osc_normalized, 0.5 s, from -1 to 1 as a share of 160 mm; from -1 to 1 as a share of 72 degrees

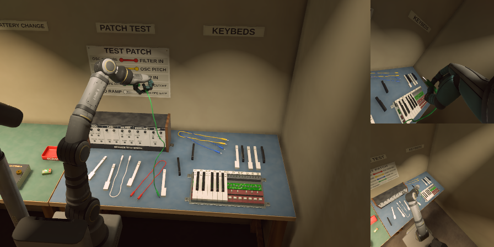R 415 -203 544, 23 -19 -95, 36 -90 26, 0, tips 14 30 89, 16 46 91, 5 38 53. Base. Camera -768 -441 1244, 81 6 -58, 7 -100 0

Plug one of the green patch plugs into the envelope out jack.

[0.027, 0.413, -0.337, 0.100, 0.168, -0.043, 0.99, 0.006, 0.025, -0.020, 0.006, -0.023, -0.040, 0.000, 0.000, 0.000, 0.000, 0.000, 0.000]
